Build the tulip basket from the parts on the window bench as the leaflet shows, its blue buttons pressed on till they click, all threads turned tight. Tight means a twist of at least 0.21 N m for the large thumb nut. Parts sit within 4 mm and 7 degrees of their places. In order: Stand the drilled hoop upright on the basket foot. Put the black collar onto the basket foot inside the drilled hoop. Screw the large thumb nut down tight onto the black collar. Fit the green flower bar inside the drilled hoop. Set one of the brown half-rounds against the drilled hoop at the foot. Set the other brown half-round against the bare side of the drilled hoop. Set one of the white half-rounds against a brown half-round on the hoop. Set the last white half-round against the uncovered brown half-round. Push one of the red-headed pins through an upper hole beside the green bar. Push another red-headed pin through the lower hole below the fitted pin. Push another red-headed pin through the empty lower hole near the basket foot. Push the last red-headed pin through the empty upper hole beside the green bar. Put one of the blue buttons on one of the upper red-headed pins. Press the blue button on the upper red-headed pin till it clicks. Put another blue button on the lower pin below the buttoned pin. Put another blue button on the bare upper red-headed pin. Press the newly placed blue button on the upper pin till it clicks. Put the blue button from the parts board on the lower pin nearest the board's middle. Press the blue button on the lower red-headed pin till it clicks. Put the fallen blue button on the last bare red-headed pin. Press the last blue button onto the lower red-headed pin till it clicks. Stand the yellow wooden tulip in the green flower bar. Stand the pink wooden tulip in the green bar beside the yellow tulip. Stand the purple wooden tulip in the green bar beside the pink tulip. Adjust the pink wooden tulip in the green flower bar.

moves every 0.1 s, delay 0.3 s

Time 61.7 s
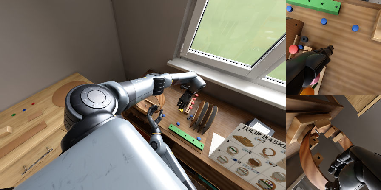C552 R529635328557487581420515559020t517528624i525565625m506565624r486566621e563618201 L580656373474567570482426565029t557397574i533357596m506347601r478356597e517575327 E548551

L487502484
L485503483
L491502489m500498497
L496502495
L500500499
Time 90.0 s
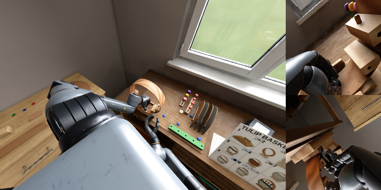C552 R525655322545477586414514549020t517528624i525565625m506565624r486566621e570615210 L512666359505600503441506420016t517470624i525437625m506437624r486457557e417577316 E548551

hold
Lt500491497i500505498m500504499
Lt500496499i500503499m500502500
Lt501500500i500500501m500501500
Lt501501500i500499500m500499499
Lt500501500i500498500m500498499
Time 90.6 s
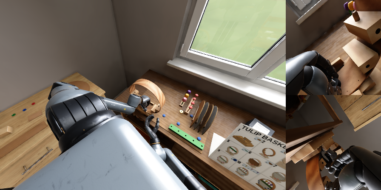C552 R525655322545477586414514549020t517528624i525565625m506565624r486566621e570615210 L511666359505600503441506420016t517470623i525437624m506437624r486457557e417577316 E548551

Lt500502500i500498500m500497500
Lt500503500i500497500m500497500
Lt500505500i500495500m500495501r500501504
Lr500501505
Lr500501505
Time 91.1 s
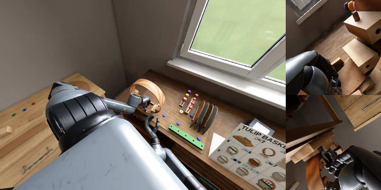C552 R525655322545477586414514549020t517528624i525565625m506565624r486566621e570615210 L511666359505600503441506420021t517472624i525434625m506434624r486457557e417577316 E548551

Lr500501505
Lm500499500r500501504
Lr500501504
L500495500
L500487500
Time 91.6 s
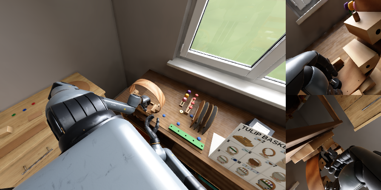C552 R525655322545477586414514549020t517528624i525565625m506565624r486566621e570615210 L511666359505600503441506420030t517477624i526430625m506430625r487459564e417577316 E548551

L500482500
L501480499e498482508
L501484499
hold
hold
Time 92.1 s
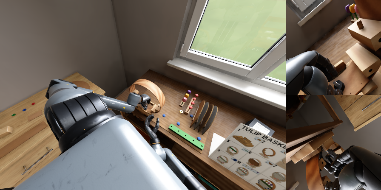C552 R525655322545477586414514549020t517528624i525565625m506565624r486566621e570615210 L511660359506600503441506420031t517477624i526430625m506429625r487459567e416571318 E548551

hold
L500484497501498499500t500505500i500495500m500495500
L500468492502494498500
L499460479505490496500
L499459465508487494500m500499500e483497479
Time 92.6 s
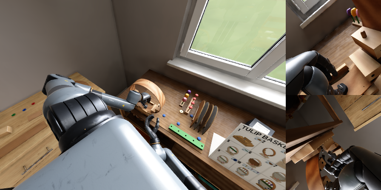C552 R525655322545477586414514549020t517528624i525565625m506565624r486566621e570615210 L511657358506600503441506419031t517477624i526430625m506429625r487459567e415568319 E548551

L501467452510486492500e486517471
L506478443510486492500e492538466
L515487441510489492500e504552467
L526494443508493494500e517560470
L540502453505498496500e533564477
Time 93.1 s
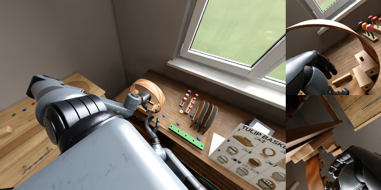C552 R525655322545477586414514549020t517528624i525565625m506565624r486566621e570615210 L512637342514597518461522411040t517482624i526425625m506425625r487459567e408572307 E548551

L551509466502502498500e545560486
L558514483499504501500e552550496
L559517499496505502500e555538505
L558518512495505502500e553528510
L554519521494504503500e551520513
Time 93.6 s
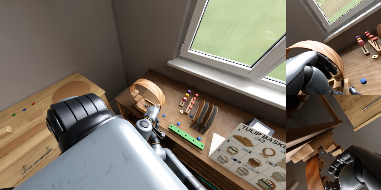C552 R525655322545477586414514549020t517528624i525565625m506565624r486566621e570615210 L530637318520593529470534411040t517482624i526425625m506425625r487459567e427603297 E548551

L551519527494502503500e549513514
L549519530494501503500e548508514
L546521533494500502500e547504514
L544522536494499502500e546500514
L541523538494498502500e546497513
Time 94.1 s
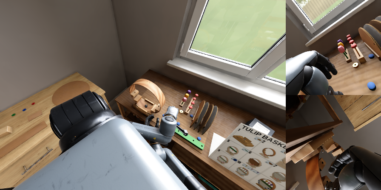C552 R525655322546477586414514549020t517528624i525565625m506565624r486566621e570615210 L560647327516597519463524410040t517482624i526425625m506425625r487459567e456614303 E548551

L538524536494498502500e544494511
L529525530496497501500
L519524522497497500500
L508515512
hold
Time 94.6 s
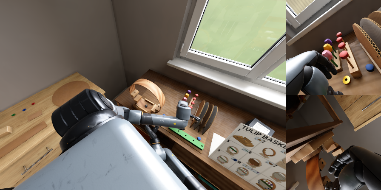C552 R524655322546477586414514549020t517528624i525565625m506565624r486566621e570615210 L583660345510599509464512407040t517482624i526425625m506425625r487459567e480612309 E548551

hold
L499500501
hold
hold
hold
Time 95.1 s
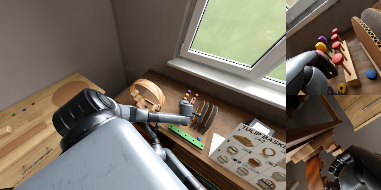C552 R525655322545477586414514549020t517528624i525565625m506565624r486566621e570615210 L587665349510599507466510407040t517482624i526425625m506425625r487459567e483611309 E548551

hold
L500511501500500501500
L501522502
L501523502
L501518501
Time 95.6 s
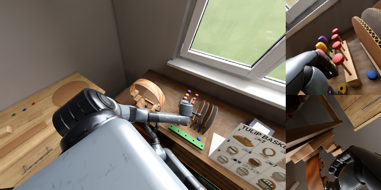C552 R525655322545477586414514549020t517528624i525565625m506565624r486566621e570615210 L587667350510599507466510407040t517482624i526425625m506425625r487459567e484611309 E548551

L501510500
hold
hold
hold
L499503500501500500500t501499500i500501500m500501500
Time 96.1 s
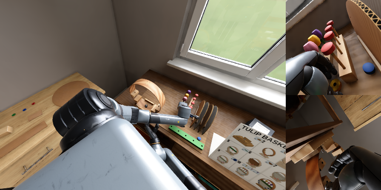C552 R525655322545477586414514549020t517528624i525565625m506565624r486566621e570615210 L587674350510599507466510407040t516481623i526425625m506425625r487459567e486612308 E548551

L499503500t501494500i499507500m500507500
Lt500488500i499512500m500512500
Li499513500m500513500
Lt500488500i499506500m500506500
Lt501500499m500501499
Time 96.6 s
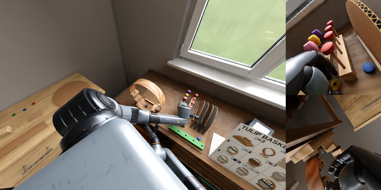C552 R525655322545477586414514549020t517528624i525565625m506565624r486566621e570615210 L587674350510599507466510407030t517478624i525431625m506431625r487459567e486612308 E548551

Lt501496499i500503499m500502499r500500499
Lt502492497i500505498m500504498r500500497
Lt501489497i500505498m500505498
L500495500r500500497
L500482500t501489498i500506499m500505499r500500497
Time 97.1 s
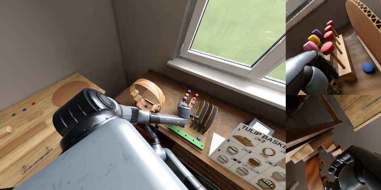C552 R525655322545477586414514549020t517528624i525565625m506565624r486566621e570615210 L587674350510599507466511407021t517475624i525437625m506437625r487459566e486612308 E548551

L501472500500500500500t501489498r500500497e495497507
L500469500m500505498r500500497
L500477500
L500490500r500499497
hold
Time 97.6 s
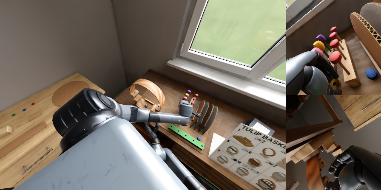C552 R525655322545477586414514549020t517528624i525565625m506565624r486566621e570615210 L587664350510599507466510407020t516474623i525437625m506437625r487459561e484611310 E548551

hold
L499497500500499500500r500499498
L495485499500496500500
L491471500500493500500
L495458507500490501500
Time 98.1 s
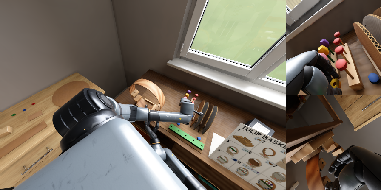C552 R524655322545477586414514549020t517528624i525565625m506565624r486566621e570615210 L587661350510599507466510406020t516474623i525437625m506437624r487458557e484611310 E548551

L505450514499488501500e521491508
L519451520497486502500e539483511
L528458523496486503500
L527467519497487502500
L519476513499489501500
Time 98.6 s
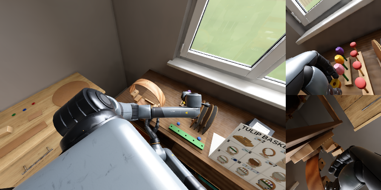C552 R525655322545477586414514549020t517528624i525565625m506565624r486566621e570615210 L588639355507599507485508401020t516474623i525437625m506437624r486458556e492607313 E548551

L509487506500493501500
L502495502
hold
hold
R500499500 L500499500
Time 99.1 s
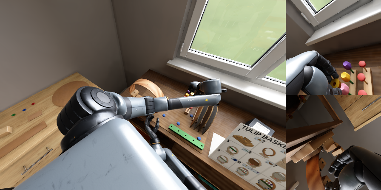C552 R525655322546477586414514549020t517528624i525565625m506565624r486566621e570615210 L596628361504600504501504400020t516474623i525437625m506437624r486458556e507599314 E548551

R500495500e499496499 L500495499e499495501
R500487500e499488499 L500487499e499487501
R500480500e500481499 L500479500e500481500
R500475499e502479498 L499475500e500479500
R500475499e502479498 L499475500e500479501
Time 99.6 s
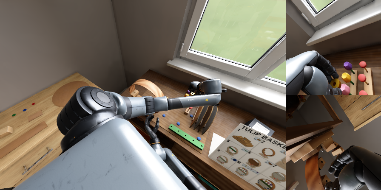C552 R524655322545477586414514549020t517528624i525565625m506565624r486566621e569615209 L596628361504600505501505400020t516474623i525437625m506437624r486458556e507599314 E548551

R500477500e501480499 L500478500e500479501
R500481500e500480500 L500481500e500480500
R500481500e500480500 L500481500e500480500
R500483500e499480501 L500483500e500481499
R500490500e497484503 L500490500e499485499
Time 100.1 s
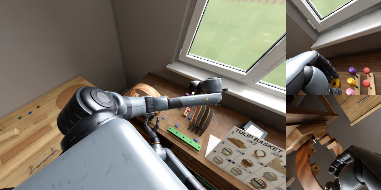C552 R524653322545477586414514549020t517528624i525565625m506565624r486566621e570615209 L596627361504600505501505400020t516474623i525437625m506437624r486458556e507598314 E548551

Re498492502
hold
hold
hold
hold
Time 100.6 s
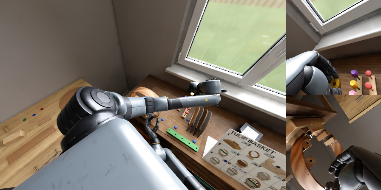C552 R524655322545477586414514549020t517528624i525565625m506565624r486566621e569615210 L596629361504600505501505400020t516474623i525437625m506437624r486458556e507599314 E548551

B500500503
B500500511
B500500523
L498500501 B500500535
R498500501 B500500545
B500500554
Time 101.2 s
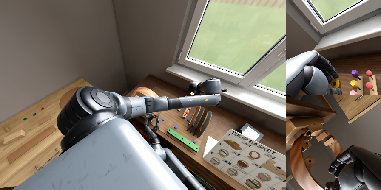C552 R524655322545477586414514549020t517528624i525565625m506565624r486566621e569615211 L596629361504600505501505400020t516474623i525437625m506437624r486458556e506599315 E548551

L499499501 B500500561
B500500568
L499499500 B500500573
R499500500 B500500577
B500500578
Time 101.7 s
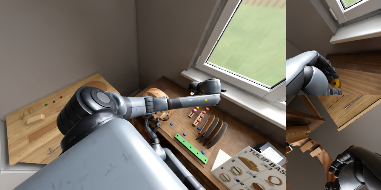C552 R524655322545477586414514549020t517528624i525565625m506565624r486566621e569615212 L596629362504600505501505400020t516474623i525437625m506437624r486458556e504599315 E548551

B500500578
B500500578
B500500575
B500500570
B500500563
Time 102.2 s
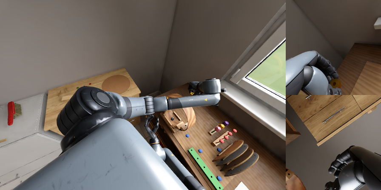C552 R524655322545477586414514549020t517528624i525565625m506565624r486566621e569615212 L596628362504600504501504400020t516474623i525437625m506437624r486458556e504599315 E548551

B500500555
B500500547
R501500499 L501500499 B500500537
B500500527
L502499498 B500500515
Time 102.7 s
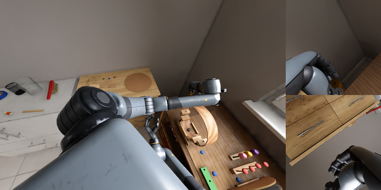C552 R524655322546477586414514549020t517528624i525565625m506565624r486566621e569615211 L596628361504600504501504400020t516474623i525437625m506437624r486458556e505599314 E548551

R502499499 L502499498
hold
Lt500489498i500506498m500504499
hold
R499500501
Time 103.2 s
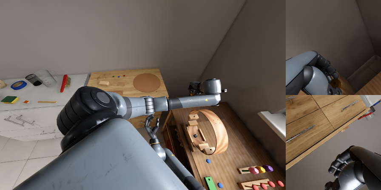C552 R525655322546477586414514549020t517528624i525565625m506565624r486566621e570615209 L596629361504600504501504400020t516474623i525437625m506437624r486458556e507599314 E548551

hold
Lt502491498i500504499m500504499
Lt502492498m500503499
hold
hold
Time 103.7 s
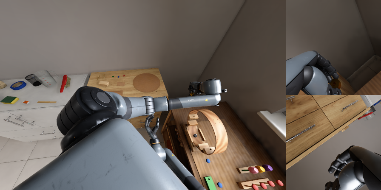C552 R525655322545477586414514549020t517528624i525565625m506565624r486566621e570615209 L596629361504600505501505400020t515474624i525438625m506437625r486458556e507599314 E548551

Lr500500501 E497500
E480501
E453503
E420505
E389507
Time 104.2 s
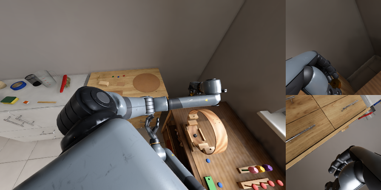C552 R524655322545477586414514549020t517528624i525565625m506565624r486566621e570615210 L595628362504600505502505400020t516474623i525437625m506437625r486458557e506599314 E547551

E366509
E352510
E350510
E359509
E378508
